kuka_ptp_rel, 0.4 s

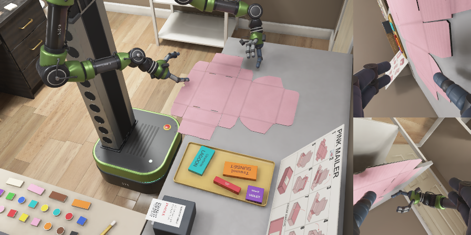R joints -52 -33 112 -45 -44 -21, 331 31 73, 49 77 -41, -60 64 48, 112, tips 0 -66 145, 12 64 146, -12 64 146. L joints 15 27 48 40 -67 -126, 643 169 70, 12 -95 -29, 38 31 -87, 66, tips 0 42 145, 12 -41 147, -12 -41 147. Torso joints 694. Base. Camera 818 -1085 1096, -29 60 -75, 93 35 -9

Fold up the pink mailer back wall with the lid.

R: PTP_REL {A1 -1.74, A2 1.41, A3 -6.81, A4 -5.41, A5 1.91, A6 8.10}
R: GRIP(112.4)
L: PTP_REL {A1 -1.73, A2 1.11, A3 -3.87, A4 0.42, A5 2.41, A6 -1.80}
L: GRIP(65.5)
